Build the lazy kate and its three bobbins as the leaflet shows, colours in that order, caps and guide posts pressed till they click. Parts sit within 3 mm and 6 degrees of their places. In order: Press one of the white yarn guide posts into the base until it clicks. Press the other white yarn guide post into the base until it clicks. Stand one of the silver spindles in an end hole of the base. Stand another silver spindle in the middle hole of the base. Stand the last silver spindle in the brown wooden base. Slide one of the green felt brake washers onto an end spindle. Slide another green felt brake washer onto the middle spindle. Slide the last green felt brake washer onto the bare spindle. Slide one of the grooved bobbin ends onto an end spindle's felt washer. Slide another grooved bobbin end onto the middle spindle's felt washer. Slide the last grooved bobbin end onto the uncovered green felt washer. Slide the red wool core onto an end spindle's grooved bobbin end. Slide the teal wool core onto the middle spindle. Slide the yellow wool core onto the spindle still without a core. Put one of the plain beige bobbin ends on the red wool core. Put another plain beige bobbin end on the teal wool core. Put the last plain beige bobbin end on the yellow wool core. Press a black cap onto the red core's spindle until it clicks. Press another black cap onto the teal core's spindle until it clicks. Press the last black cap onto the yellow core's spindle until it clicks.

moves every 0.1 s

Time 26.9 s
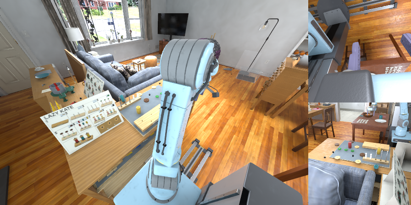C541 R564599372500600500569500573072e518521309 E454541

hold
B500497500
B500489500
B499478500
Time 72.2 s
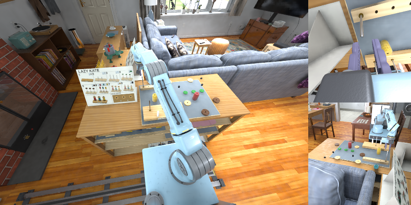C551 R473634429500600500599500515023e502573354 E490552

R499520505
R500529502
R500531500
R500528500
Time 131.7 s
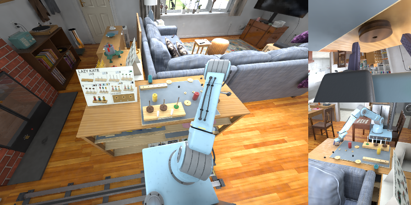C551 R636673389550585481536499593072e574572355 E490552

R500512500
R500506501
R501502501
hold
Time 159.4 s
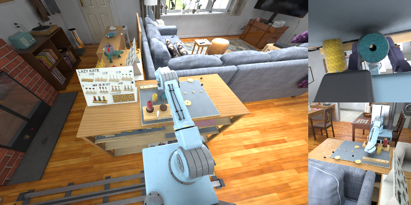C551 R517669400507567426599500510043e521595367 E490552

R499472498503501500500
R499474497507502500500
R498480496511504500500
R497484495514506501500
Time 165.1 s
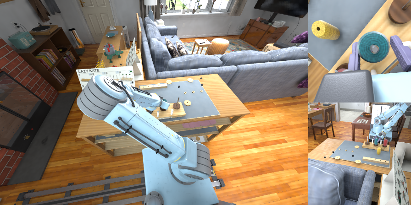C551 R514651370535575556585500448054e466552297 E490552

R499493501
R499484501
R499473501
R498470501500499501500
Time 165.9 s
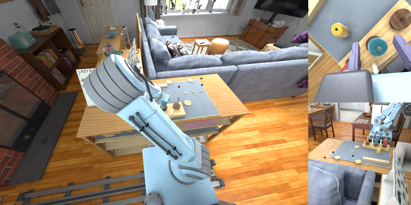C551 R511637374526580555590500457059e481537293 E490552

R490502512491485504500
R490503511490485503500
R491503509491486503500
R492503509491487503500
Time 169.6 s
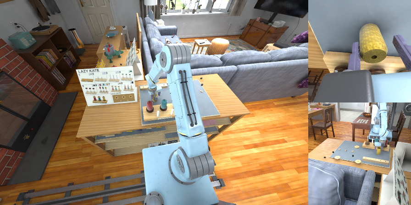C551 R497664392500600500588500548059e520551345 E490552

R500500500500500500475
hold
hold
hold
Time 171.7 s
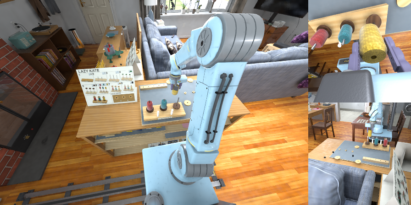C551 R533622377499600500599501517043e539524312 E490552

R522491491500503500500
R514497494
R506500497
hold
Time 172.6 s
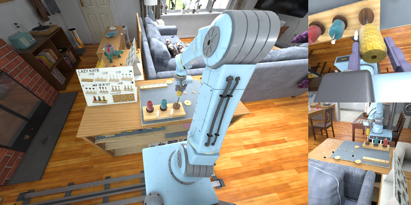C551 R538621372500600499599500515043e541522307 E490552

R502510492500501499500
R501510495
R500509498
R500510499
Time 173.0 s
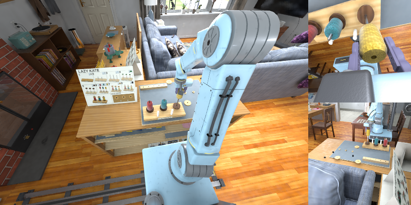C551 R539625370501600499599499514043e541522308 E490552

R500514500
R500522500
R500529500
R500534500
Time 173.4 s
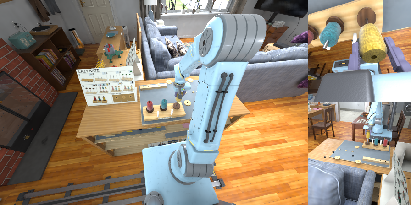C551 R539635370501600499599499514043e541525314 E490552

R500534500
R500529500
R500522500
R500514500
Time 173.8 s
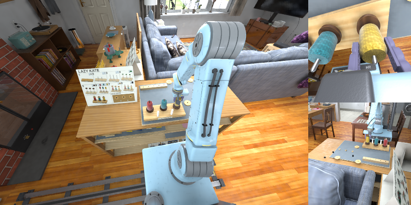C551 R539647370501600499599499514043e541530323 E490552

R500509500
R500504500
hold
hold
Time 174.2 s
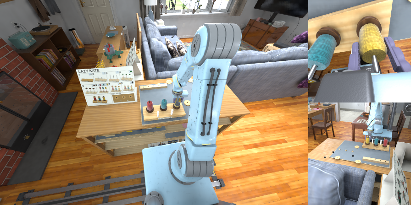C551 R539650370501600500599499514043e541531325 E490552

R500501500499500500514
R500501500499500500511
hold
R500500500
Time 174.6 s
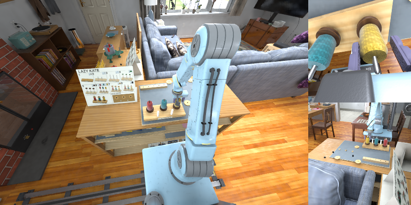C551 R539650370501600499599499514054e541531325 E490552

R499497500
R499492500
R498483500
R499472500
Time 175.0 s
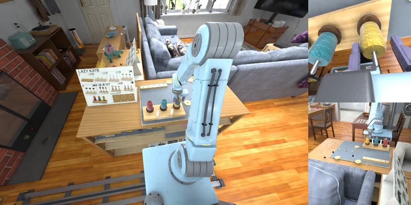C551 R538646370501600499599499514054e541529323 E490552

R504465503500500500518
R513464508
R524478514
R533501520
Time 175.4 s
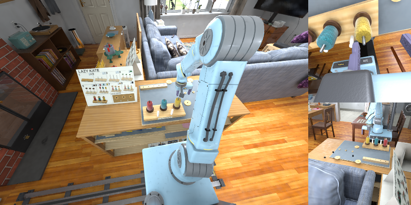C551 R544633374501600499599499514072e543525315 E490552

R535523522
R533535521501499500500
R528541517
R523546514
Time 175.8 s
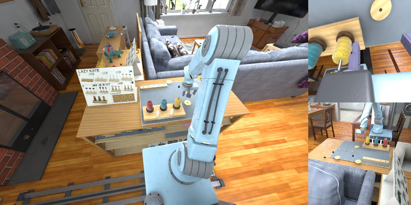C551 R558646382501600499599499515072e551534329 E490552

R518546511
R513542507
R508534505
R504522503
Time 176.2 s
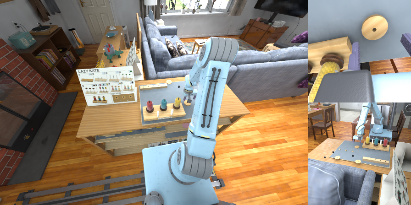C551 R563664386501600499599499515072e556545341 E490552

R502511501
R501504500
R500501500500501501500
hold
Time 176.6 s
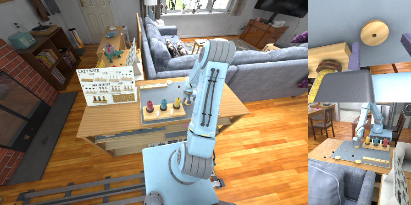C551 R564667386500600500599500515072e557547342 E490552

R500500500500500500500
R500502500
R500506500
R501511499
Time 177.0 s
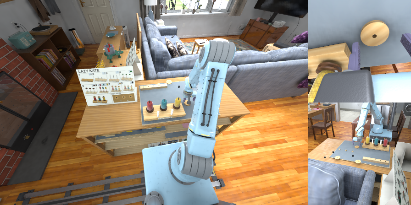C551 R564668386500600500599500515072e557548343 E490552

R500515500
R500515500
R500512500
R501507500
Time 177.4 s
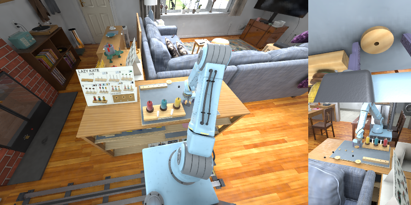C551 R564674386500600499599500515072e558552346 E490552

R502503500
hold
hold
R500500500500500500476
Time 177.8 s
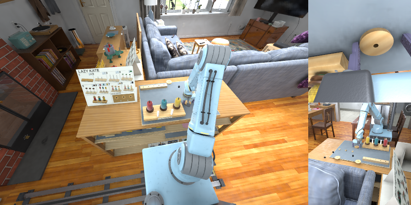C551 R565675386500600500599500515072e558552347 E490552

hold
hold
hold
hold
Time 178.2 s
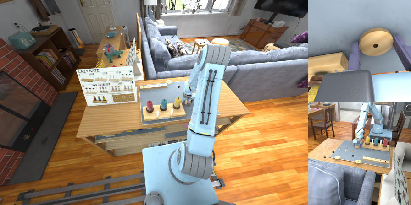C551 R565675386500600500599500515057e558552347 E490552

hold
R500499500
R500495500
R500489500
R499479500
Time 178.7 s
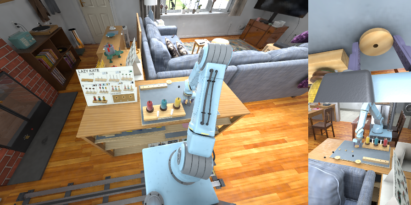C551 R565671386500600500599500515057e558551346 E490552

R497469500
R493459498
R487454497
R480454496
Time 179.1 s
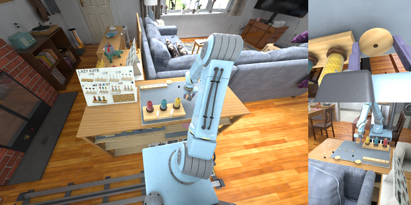C551 R561653385501600500599499514057e554540336 E490552

R474457495
R468461494
R463465492
R459472491
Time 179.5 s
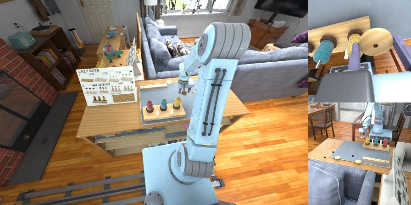C551 R546637382501600500599499514057e546530324 E490552

R456476491
R453481490
R452485490
R451488490
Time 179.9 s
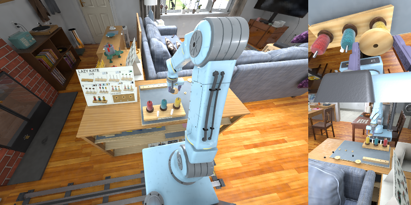C551 R525629378501600500599499515057e537526316 E490552

R451491490
R451495490
R450498490
R449501489
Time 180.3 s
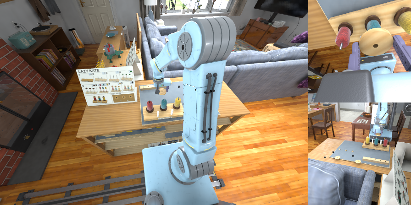C551 R504627373501600500599499515057e528525314 E490552

R451504490
R457507491
R464509493
R476508495
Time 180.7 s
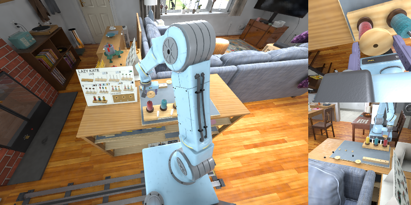C551 R486630369501600500599499515057e520527315 E490552

R487506497
R494504498
hold
hold
hold
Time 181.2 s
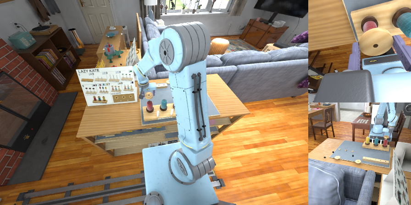C551 R484631369500600500599500515057e518528316 E490552

hold
R501500496
R501501491
R502504485
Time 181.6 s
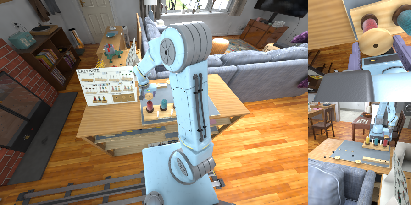C551 R484632366500600500599500515057e518528315 E490552

R502506483
R502508488499500500500
R500509494
R500509499
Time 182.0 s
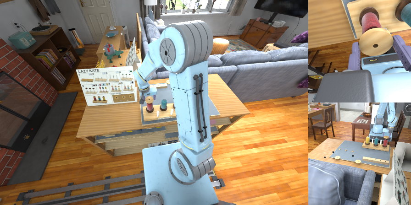C551 R485635362500600499599500515057e518527314 E490552

R500509499
R500510500
R500512500
R500511500
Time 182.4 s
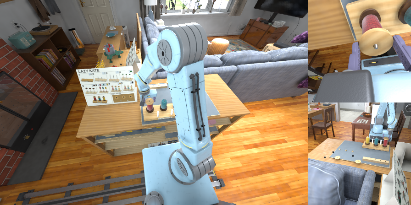C551 R485640362500600499599500515057e517529316 E490552

R500508500
R500504500
hold
hold
R500500500500500500515
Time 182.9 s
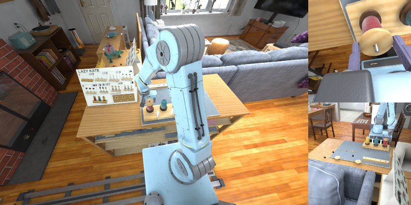C551 R485642362500600499599500515057e516530317 E490552

R500500500500500500511
hold
hold
R500498500
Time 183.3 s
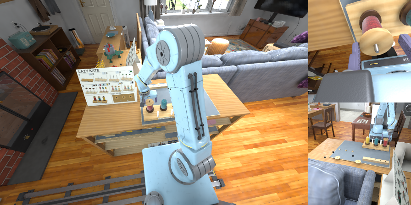C551 R485642362500600499599500515068e516530317 E490552

R499493500
R501488505
R505485513
R512489525501500500504
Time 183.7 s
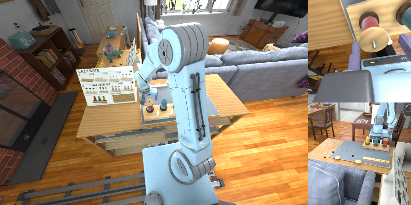C551 R486637364500600499599500515068e517529316 E490552

R518498537502500500500e511507518
R522506545503500501500
R524510548504500501500
R524512546504500500500
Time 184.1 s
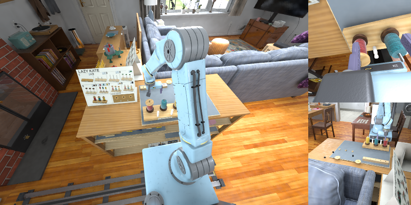C551 R494638382500600503599500515072e522533325 E490552

R523514546504500500500
R522515546503500501500
R523515545504500501500
R523516546504500501500
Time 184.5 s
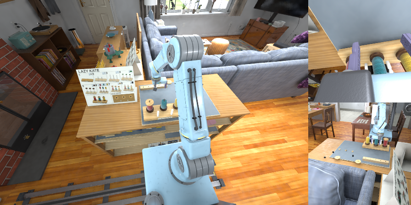C551 R504644402499600508599500515072e526542338 E490552

R522516545504500500500
R522517545504500500500
R522517545504500501500
R523518546504500501500
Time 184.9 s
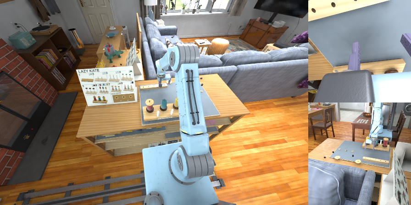C551 R514652422498599513599500515072e531554350 E490552

R522518545504500500500
R521519545504500500500
R521519545504500501500
R520519541504500501500
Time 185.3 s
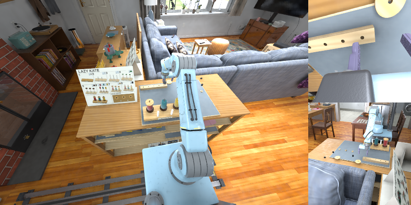C551 R524660441497598518599500515072e536571361 E490552

R517517535
R513514527
R508509518
R503505509
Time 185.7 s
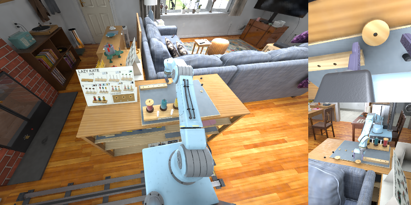C551 R530666453497598520599500515072e539587367 E490552

R501502504501500500500
hold
hold
hold
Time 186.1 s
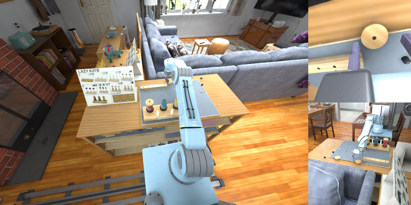C551 R530666454497598520599500515072e539588367 E490552

R500504500
R500509500
R500514501
R500515501500501500500
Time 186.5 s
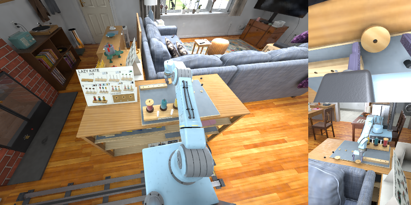C551 R530671454497598520599500515072e539590368 E490552

R500513500
R500509500
R501506500
hold
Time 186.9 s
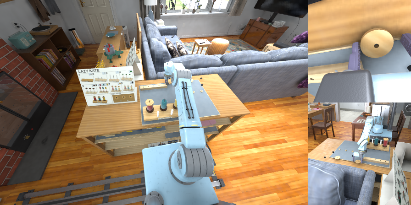C551 R530674454497598521599500515072e539593369 E490552

R501500500
R501499500500500500476
hold
R500500500
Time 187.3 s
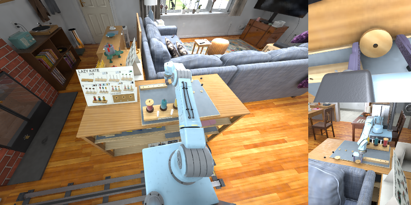C551 R531674454497598521599500515057e539593369 E490552

hold
hold
hold
R500499500
R500495500500500500490
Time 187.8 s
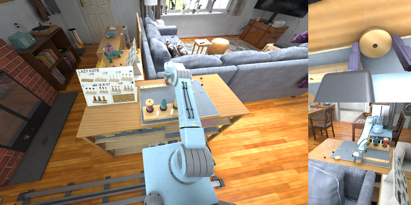C551 R531674454497598521599500515055e539593369 E490552

R499489499
R498480491
R496473482
R494468471
